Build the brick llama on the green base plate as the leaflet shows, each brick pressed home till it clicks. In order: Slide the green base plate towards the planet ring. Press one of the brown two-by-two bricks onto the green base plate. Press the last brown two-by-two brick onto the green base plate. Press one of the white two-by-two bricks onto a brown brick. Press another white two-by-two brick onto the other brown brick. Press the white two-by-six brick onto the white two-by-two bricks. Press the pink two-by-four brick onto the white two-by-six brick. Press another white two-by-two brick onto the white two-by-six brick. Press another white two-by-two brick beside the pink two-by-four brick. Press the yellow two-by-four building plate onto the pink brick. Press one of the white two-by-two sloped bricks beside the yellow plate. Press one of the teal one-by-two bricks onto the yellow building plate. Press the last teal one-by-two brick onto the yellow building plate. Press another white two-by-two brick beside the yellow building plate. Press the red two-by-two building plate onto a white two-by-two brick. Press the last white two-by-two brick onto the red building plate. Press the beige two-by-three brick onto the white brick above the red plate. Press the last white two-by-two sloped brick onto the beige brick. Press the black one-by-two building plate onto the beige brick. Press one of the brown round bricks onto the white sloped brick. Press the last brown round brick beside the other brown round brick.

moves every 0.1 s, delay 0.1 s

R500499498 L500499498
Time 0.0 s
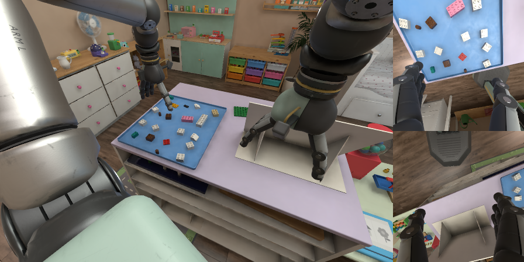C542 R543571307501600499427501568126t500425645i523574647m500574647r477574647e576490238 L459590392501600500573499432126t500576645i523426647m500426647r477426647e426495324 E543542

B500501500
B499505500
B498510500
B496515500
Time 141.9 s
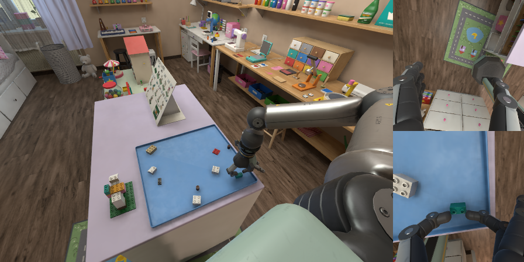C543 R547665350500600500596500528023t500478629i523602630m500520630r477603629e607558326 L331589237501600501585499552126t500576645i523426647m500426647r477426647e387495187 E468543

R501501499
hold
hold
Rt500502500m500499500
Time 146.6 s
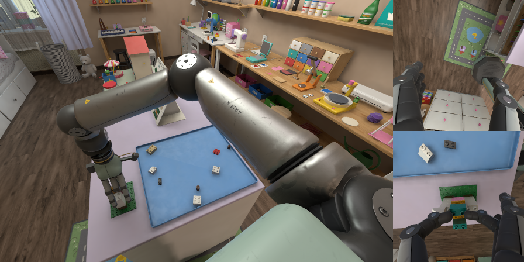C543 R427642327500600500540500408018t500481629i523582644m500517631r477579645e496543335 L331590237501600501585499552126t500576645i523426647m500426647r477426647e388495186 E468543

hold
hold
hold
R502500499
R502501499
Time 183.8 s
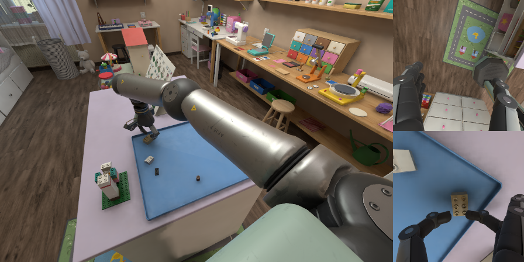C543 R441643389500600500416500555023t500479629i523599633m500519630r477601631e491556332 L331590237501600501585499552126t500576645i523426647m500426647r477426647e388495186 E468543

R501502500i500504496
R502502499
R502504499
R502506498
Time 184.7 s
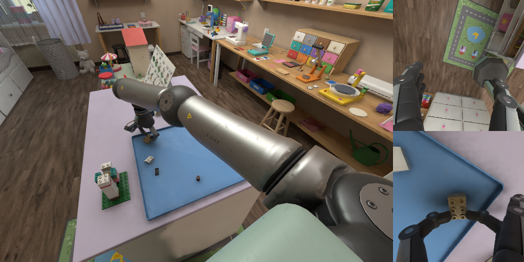C543 R440646389500600500416500555023t500479629i523598633m500519630r477601631e489559331 L331590237501600501585499552126t500576645i523426647m500426647r477426647e388495186 E468543

hold
Rt500504500m500495500
Rt500499500m500499500
R502499498t500501498i500503497m500495497r500501499
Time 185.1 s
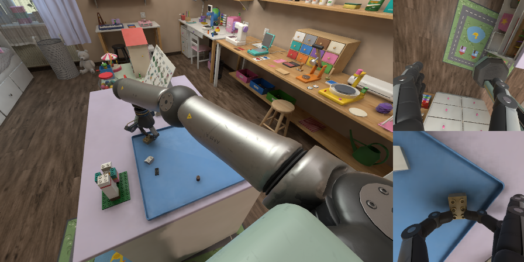C543 R440646390500600500416500555017t500482630i523598633m500517631r477600632e489559331 L331590237501600501585499552126t500576645i523426647m500426647r477426647e388495186 E468543

R502496498t500504497i500501500m500491495r500498502
R502491498t500506496i500497502m500490494r500495504
R503483498i500495504m500491495r500493505
R502477495500499501500t500507496i500494505m500490495r500493505
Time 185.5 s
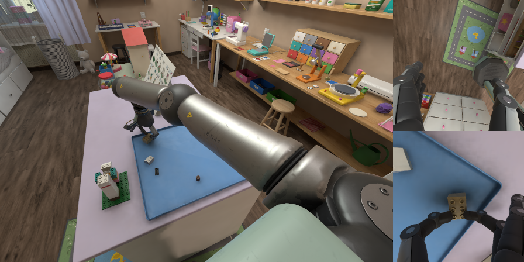C543 R440644389501600500416500555017t500481629i523596635m500516630r477596635e489558331 L331590237501600501585499552126t500576645i523426647m500426647r477426647e388495186 E468543

R499471482499494500500i500493505r500493505
R496467466499489500500i500495503r500493504e522462513
R493469453500483500500e528459514
R491473446500478500500i500496502r500496503e521466506
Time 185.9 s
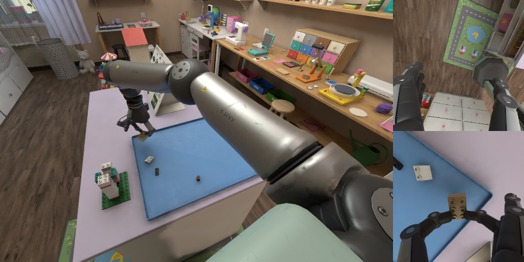C543 R438631380500600500410500545017t500481629i523589640m500516630r477587641e496546335 L332590237501600501585499552126t500576645i523426647m500426647r477426647e388495186 E468543

R489477441500476500500i500495503r500494503e510467497
R488479440500475500500i500494503r500495502
R488479440499474500500i500495503r500499500
R489479442499474499500i500496502r500498501
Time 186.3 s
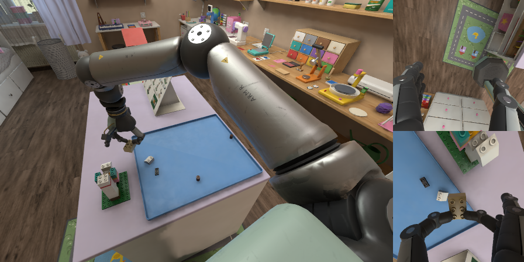C543 R432620352500600501400500504017t500481629i523583643m500516630r477581643e503528335 L331590237501600501585499552126t500576645i523426647m500426647r477426647e388495186 E468543

R490478443499475499500i500496502r500496502
R489478443499476500500i500498501r500496502
R490481445500479500500e489483483
R491486450500484500500i500499500r500499500e487487483
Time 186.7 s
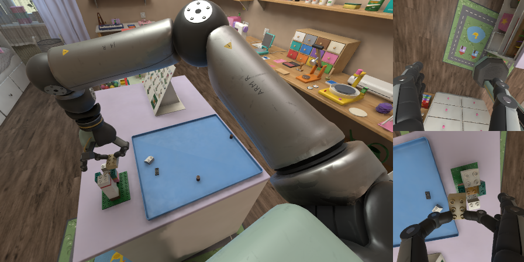C543 R427611327500600501405501468017t500481629i523580645m500516630r477579645e499520328 L331590237501600500585499552126t500576645i523426647m500426647r477426647e388495186 E468543

R493497465499491500500e489496489
R497507481499497500500
R500507493i500499500
R501502498
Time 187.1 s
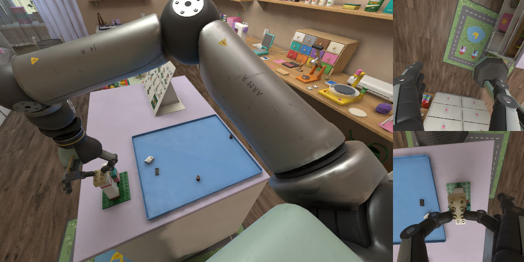C543 R425612317501600500408501460017t500481629i523579645m500516630r477578645e496519326 L331590237501600501585499552126t500576645i523426647m500426647r477426647e388495187 E468543

hold
hold
hold
hold
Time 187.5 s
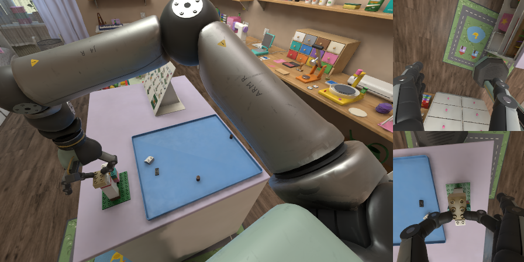C543 R425612317501600500408500461017t500481629i523578645m500516630r477578645e496519326 L331590237501600501585499552126t500576645i523426647m500426647r477426647e388495186 E468543

R501500501
R500500502
hold
hold
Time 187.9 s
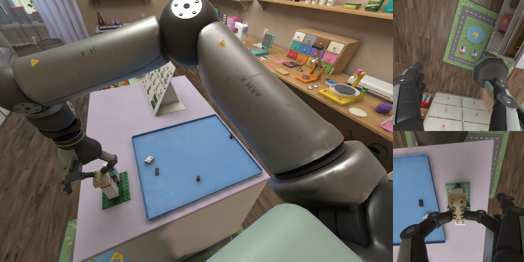C543 R424612317500600500408500461017t500481629i523578645m500516630r477578645e496520326 L331590237501600501585499552126t500576645i523426647m500426647r477426647e388495186 E468543

hold
R502501501
R502504502
hold
hold
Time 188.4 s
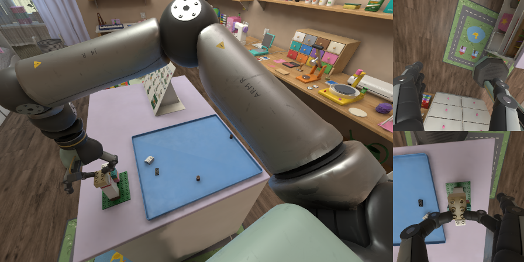C543 R424614318501600500408500461017t500481629i523578645m500516630r477578645e496520326 L331590237501600501585499552126t500576645i523426647m500426647r477426647e388495186 E468543

R501499500
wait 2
R501500499
R501501499
R501502500
R502502500
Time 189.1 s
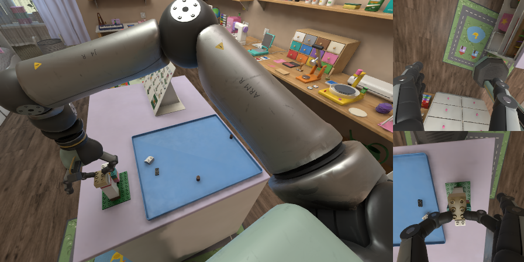C543 R424614318501600500408500461017t500481629i523578645m500516630r477578645e496521326 L331590237501600501585499552126t500576645i523426647m500426647r477426647e388495186 E468543

R502502500
R501503499
R501505499
R502507500
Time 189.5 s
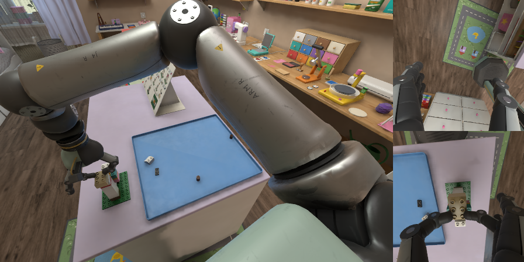C543 R424615318500600500408500461017t500481629i523578645m500516630r477578645e495522326 L331590237501600501585499552126t500576645i523426647m500426647r477426647e387495187 E468543

R502508500
R502508500
hold
hold
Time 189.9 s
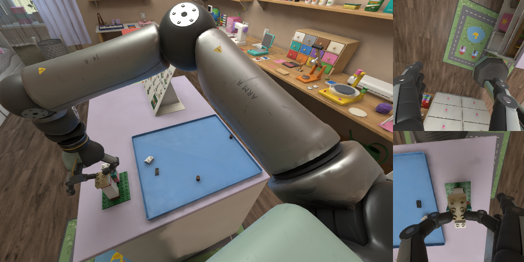C543 R424616318500600500408500461017t500481628i523578645m500516629r477578645e495522327 L331590237501600501585499552126t500576645i523426647m500426647r477426647e387495187 E468543

R502504499t500505499m500492498
R501501500t500502500m500497500
R501500500t500499500m500500501
R501498500m500501500
R502494499t500499500m500502500
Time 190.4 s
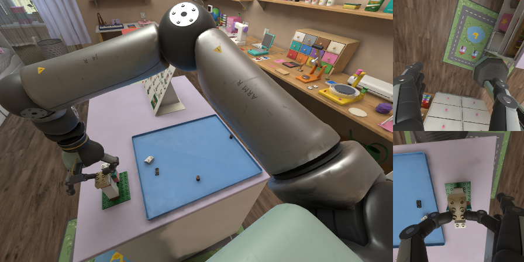C543 R424616318501600500408500461017t500481628i523578645m500516630r477578645e495522326 L331590237501600501585499552126t500576645i523426647m500426647r477426647e387495187 E468543

R502490500t500499500
R503488507500499501500t500499500i500510495m500502500r500510495
R505488516500497500500i500514492r500516491
R508492531500493500500t500499501i500514492m500501501r500516490
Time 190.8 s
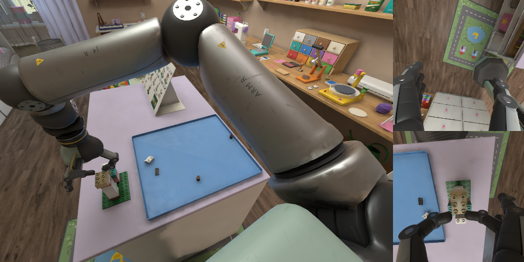C543 R425612322500600500409500459021t500480628i523585641m500518630r477586641e497520327 L331590237501600501585499552126t500576645i523426647m500426647r477426647e388495186 E468543

R510496545500489500500t500499501i500513492m500501501r500514490
R513498554500485500500i500510493r500510493e508497504
R515501557501482500500i500509493e507498503
R522510552501481501500r500504497e511503509
